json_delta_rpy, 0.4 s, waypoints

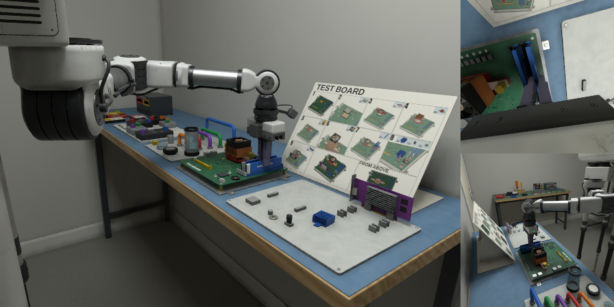R 753 93 52, 1 0 -100, 0 -100 0, 8. Base. Camera 147 -606 353, 55 79 -29, 82 -57 1

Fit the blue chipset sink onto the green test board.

{"arm": {"position": {"x": -0.2, "y": 0.4, "z": 3.3}, "grip": 0.18}, "base": {"forward": 0.0, "left": -0.1, "turn_left": 0.0}}
